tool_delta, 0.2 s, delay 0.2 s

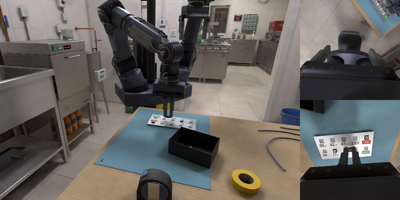R 69 295 613, 0 100 -1, -97 0 26, 11. L 190 31 842, 0 100 0, -92 0 -39, 110. Camera 334, 0 36 93, 100 0 0

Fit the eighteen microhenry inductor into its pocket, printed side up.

R490517511500500500489 L501500500500500500500
